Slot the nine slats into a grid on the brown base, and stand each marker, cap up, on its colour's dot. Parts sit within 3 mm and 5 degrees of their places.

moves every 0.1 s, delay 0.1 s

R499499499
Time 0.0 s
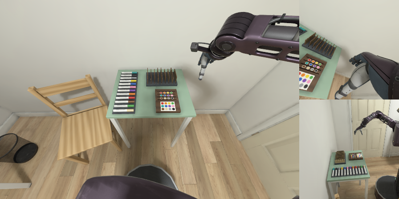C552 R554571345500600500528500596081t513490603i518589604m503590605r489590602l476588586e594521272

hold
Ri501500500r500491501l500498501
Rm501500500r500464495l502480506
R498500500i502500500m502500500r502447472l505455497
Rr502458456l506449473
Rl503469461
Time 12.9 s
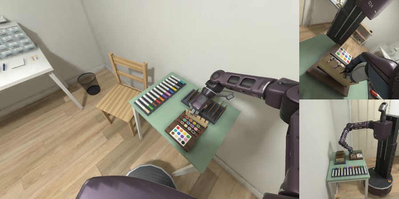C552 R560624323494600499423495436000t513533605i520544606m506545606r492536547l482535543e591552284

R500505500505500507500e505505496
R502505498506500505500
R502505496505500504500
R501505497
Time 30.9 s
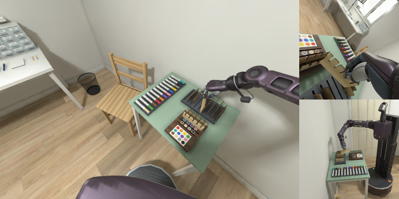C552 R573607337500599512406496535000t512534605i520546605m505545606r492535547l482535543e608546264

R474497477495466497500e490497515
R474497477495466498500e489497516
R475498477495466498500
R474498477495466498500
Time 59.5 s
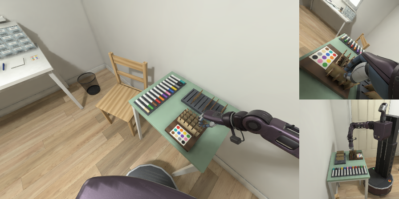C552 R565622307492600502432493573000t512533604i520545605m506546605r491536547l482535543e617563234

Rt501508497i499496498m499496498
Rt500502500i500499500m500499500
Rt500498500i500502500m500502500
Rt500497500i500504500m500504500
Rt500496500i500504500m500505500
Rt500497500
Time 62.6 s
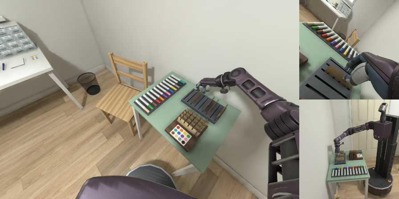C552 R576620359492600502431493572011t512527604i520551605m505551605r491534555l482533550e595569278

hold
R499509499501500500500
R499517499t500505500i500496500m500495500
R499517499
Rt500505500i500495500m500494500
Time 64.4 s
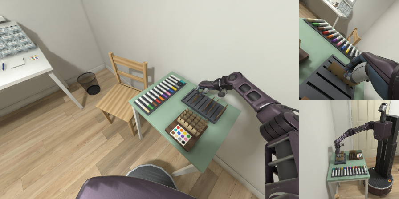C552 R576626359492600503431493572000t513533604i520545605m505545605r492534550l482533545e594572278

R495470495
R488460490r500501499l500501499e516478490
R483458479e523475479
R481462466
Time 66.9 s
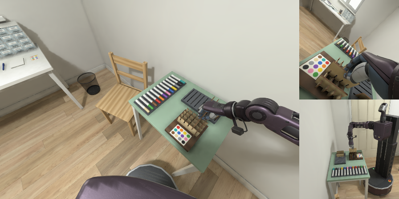C552 R561611311492600505431491572000t513533604i520545605m505545605r492535547l482535543e617559238

R499507500
R499507500
R499506500
R499506500
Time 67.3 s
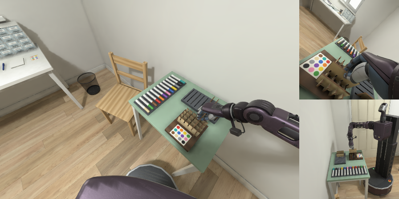C552 R561613311492600504431491572000t513533604i520545605m505545605r492535547l482535543e617560239

R498506500
R498506499
R498506499
R499506500
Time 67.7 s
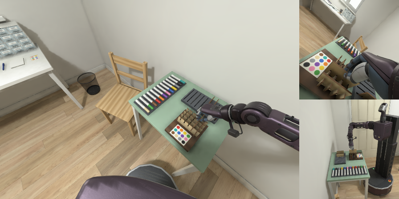C552 R561616311492600504431491572000t513533604i520545605m505545605r492535547l482535543e616561239

R499506500
R499506500
R499507500
R499507500
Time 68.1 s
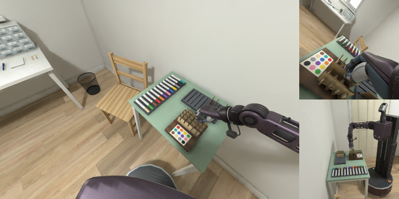C552 R561618311492600504431491572000t513533604i520545605m505545605r492535547l482535543e616562239

R499506500
R499506500
R499506500
R499505500
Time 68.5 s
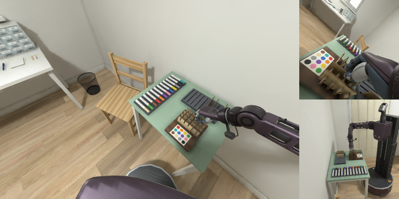C552 R561621311492600504431491572000t513533604i520545605m505545605r492535547l482535543e616563239

hold
R499501499
Rt501512496i498493497r499501499
hold
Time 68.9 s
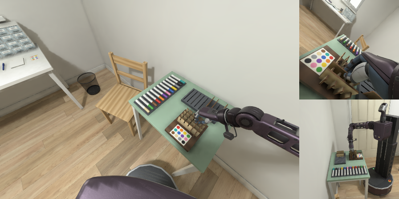C552 R561622311492600504431491572000t513533604i520545605m505545605r492535547l482535543e616564240

hold
Rt501511496i499495498m499495498
Rt500505498i499498499m500498499
Rt500499500i500501500m500501500
Rt500497500i500502500m500502500
Rt500496500i500504500m500504500
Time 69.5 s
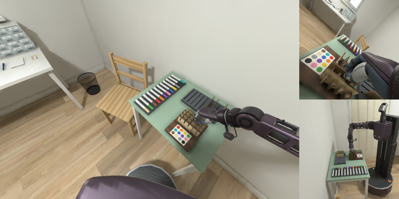C552 R561622311492600504431491572003t512531604i520547605m505547605r491536547l482535542e616564239

Rt500496500i500504500m500504500
Rm500504500r500500501l500500501
Ri500502500r500498505l501497503
Rr500499504l500499503
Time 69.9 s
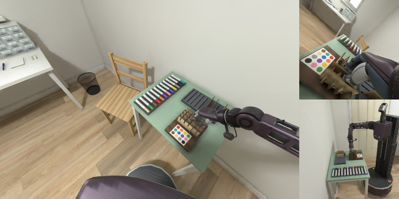C552 R561622311492600504431491572010t512528604i520550605m505551605r491536547l481535543e616564239

Rl500499502
Rr500500502l500500501
Rl501500501
Rl501500501
Rr500500502l500500501
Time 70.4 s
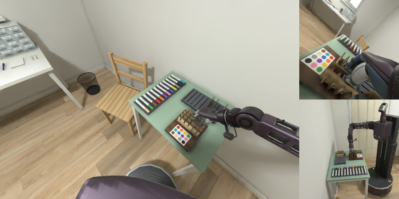C552 R561622311492600504431491572011t512527604i520551605m505552605r491534552l482533546e616564239

R500496501l500500501
R503485504l500500501
R509475512l500500501
R522474528r500500501l501499502e499490511
R534480543e496493522
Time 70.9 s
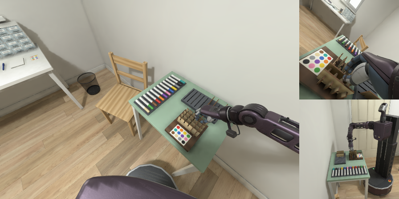C552 R563616314492600505431491572011t512527604i520551605m505552605r491534554l482533548e616561241

R542489552499499500500l501500501
R544496554r500499501l500500501
R544504553
R540512548500500499500
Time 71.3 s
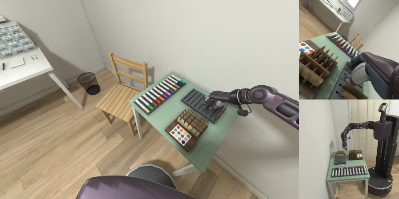C552 R577613330491600503431492571011t512527604i520551605m505552605r491534555l482533549e613561250

R529520536
R517523522
R507516509
R502507502
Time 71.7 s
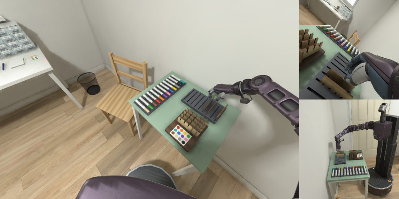C552 R589619345491600503430492571011t512527604i520551605m505552605r491533555l482532550e606568264

hold
R499500499
hold
R499507499
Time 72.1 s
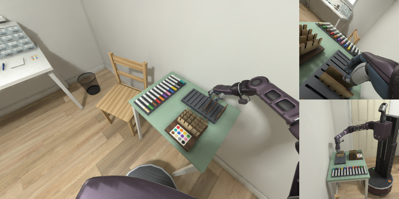C552 R590620345492600503430492571011t512527604i520551605m505552605r491533555l482532550e606568264

R499516499499501499500t500502500i500498500m500497500
R499517499t500505500i500496500m500495500
R499510499i500496500m500495500
Rt500505500i500495500m500494500
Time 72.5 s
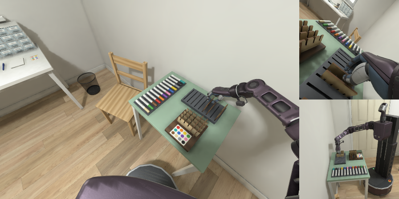C552 R590625345493600502431493572007t512529604i520549605m505549606r491533555l482532550e605570265

Rt500504500i500495500m500494500
Rt500499500i500495500m500500499
Rt501505498i499499499m500498498
Rt502511496i499498498m500496497r500501498l500501499
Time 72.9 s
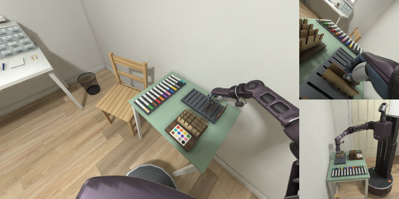C552 R590626345493600502431493572002t512531605i521545606m505545606r491533555l482532550e605570265

Rt502516494i498496497m499493497r500500497l501500498
Rm499493497l501500498
Rt501513495i499494498r500500498l501501498
Rr500500498l501500498
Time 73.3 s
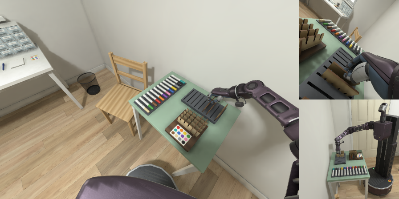C552 R590626345493600502431493572000t512533604i519545605m505545605r491534553l482533548e605570265

Rr500500498l500500498
hold
R499496499r500500498l500500498
R498485499e504488498
R496472497r500501498l500501498e507483494
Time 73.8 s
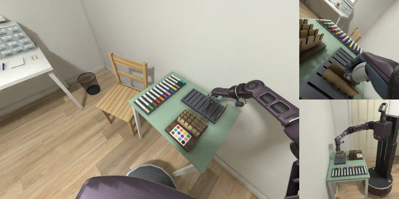C552 R590624345493600502431494572000t512533604i520545605m505545605r492533550l482533545e605569264

R489458491e512477486
R480454481e515478479
R469460471r500501499l500501499e517478471
R460471463
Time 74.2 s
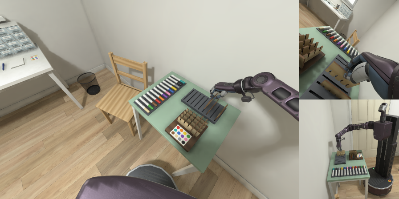C552 R584609339493600503431493572000t512533604i520545605m505545605r492535548l482534543e611561257

R452483457500500500500
R449490455
R449494454500501501500r500501499
R454498458
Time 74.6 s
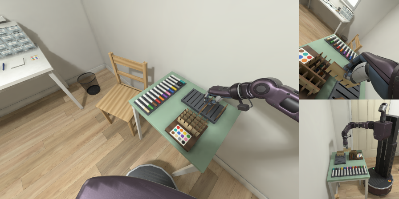C552 R568604326494600503431493572000t512533604i520545605m505545605r492535548l482535543e614557249

R465508470
R479515482
R490513493
R496506498
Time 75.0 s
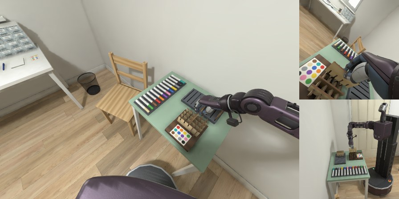C552 R557607315493600503432493573000t512533604i520545605m505545605r492536547l482535543e616558245

hold
hold
hold
R499501500
R498503500501499499500
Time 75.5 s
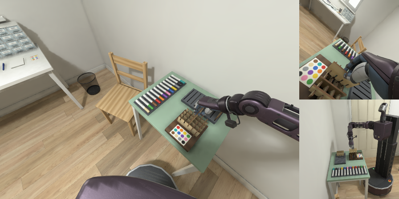C552 R557608315493600503432493573000t512533604i520545605m505545605r492536547l482535543e615558245

R498506500502499498500
R498506500
R499506500
R499506500
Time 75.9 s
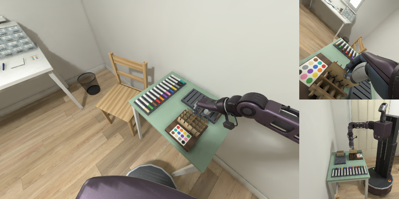C552 R557610315494600505431493572000t512533604i520545605m505545605r492536547l482535543e615559245

R499507500e500498501
R499507500e500498501
R499506500
R499506500
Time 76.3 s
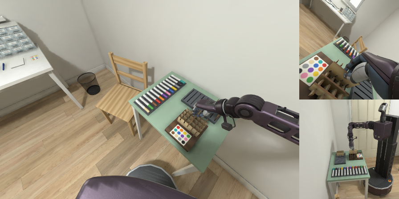C552 R557613315494600505431493572000t512533604i520545605m505545605r492536547l482535543e615559245

R499506500
R499506500
R499506499
R499506499
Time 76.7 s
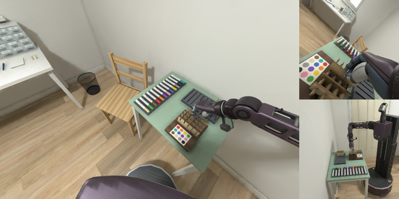C552 R557615315494600505431493572000t512533604i520545605m505545605r492536547l482535543e615560246

R499507499
R499507500
R499506500
R499506500
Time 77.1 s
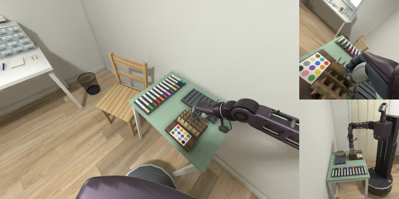C552 R557618315494600505431493572000t512533604i520545605m505545605r492536547l482535543e615561246

R499506500
R499507500
R499506500t501512496m500492496
R499506500
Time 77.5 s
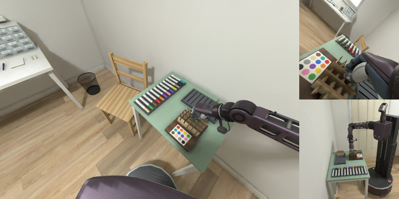C552 R557620315494600504431493572000t512533604i520545605m505545605r492536547l482535543e615562246

R499505500
R499504500
hold
hold
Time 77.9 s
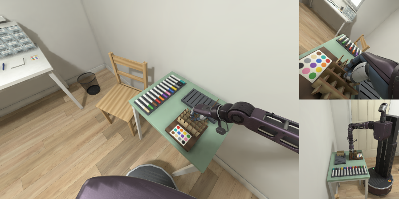C552 R557622315494600505431493572000t513532604i520545605m506545605r492536547l482535543e614563246

hold
Rt501506498i499497499m499496498
Rt501500500i500499500m500499500
Rt500498500i500502500m500502500
Rt500496500i500504500m500504500
Rt500495500i500506500m500507500r500500501l500500501
Rt500497500r500497503l501498502
Rm500503500r500498505l501498504
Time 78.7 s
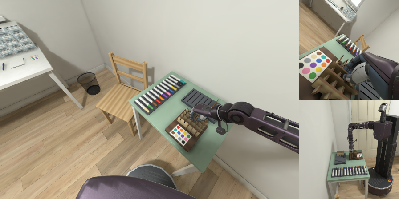C552 R557622315494600505431493572010t513528605i520550605m506550605r492536548l482535543e614563246

Rr500499503l500499503
Rm499500500r500500502l500500502
Rr500500502l500501503
hold
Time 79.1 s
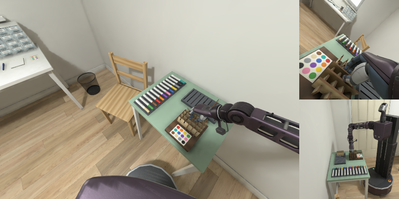C552 R557622315494600505431493572012t513527605i520552605m505552605r492534552l482533547e614563246

Rr500500502l500500501
Rr500500502l500500501
R499498500
R502487502
R509476506r500500501l500499501
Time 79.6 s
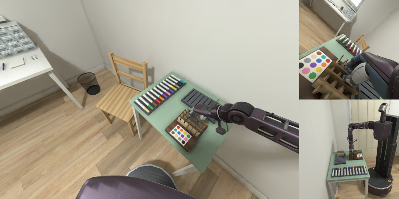C552 R557622315494600504431493572012t513527605i520552605m505552606r492534555l482534549e615562246

R526474518
R543479529499500501500
R554487537l501500500
R557494539499499501500
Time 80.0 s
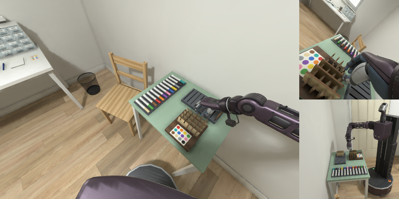C552 R566614321494600504431493572012t513527605i520552605m505552606r492534555l482533550e615560246

R557503539
R554510537
R541518528500500500500
R527523518
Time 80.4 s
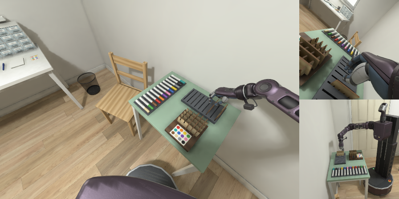C552 R587614336492600503431493572012t513527605i520552605m505552606r492534556l482533550e612562254

R512519508
hold
hold
hold
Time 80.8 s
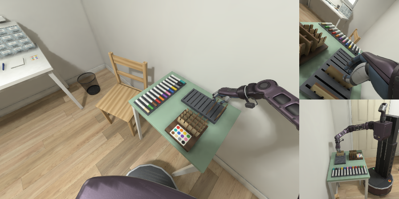C552 R594621340492600503431492572012t513527605i520552605m505552606r492534556l482533550e608567260

hold
R499509499
R500516499t500505500i499495500m500494500e498504503
R499516499e498503503
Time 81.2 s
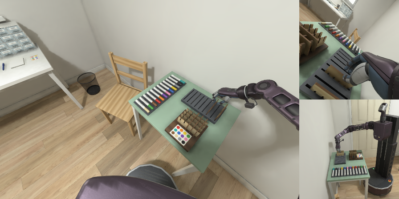C552 R594622340492600503431493572012t513527605i520552605m505552606r492534556l482533550e608568260

R499507500500500499500t500505500i500494500m500494500e499500503
Rt500505500i500494500m500494500e499502500
Rt500503500m500497500
Rt500506498i499498499m500497498r500500499l500500499
